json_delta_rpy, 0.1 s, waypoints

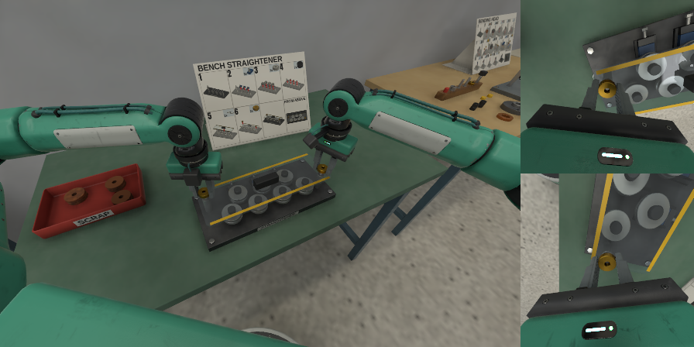R 590 -76 101, 1 0 -100, 48 88 1, 29. L 441 224 99, 0 1 -100, 18 -98 -1, 29. Camera 133 17 527, 68 13 -72, 19 -98 0

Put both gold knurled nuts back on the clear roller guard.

{"right": {"position": {"x": -0.8, "y": -0.8, "z": -4.4}, "rotation": {"roll": 0.3, "pitch": 0.5, "yaw": -51.9}, "grip": 0.13}, "left": {"position": {"x": 0.1, "y": -1.0, "z": -1.5}, "rotation": {"roll": -0.6, "pitch": 0.6, "yaw": -51.9}, "grip": 0.13}}
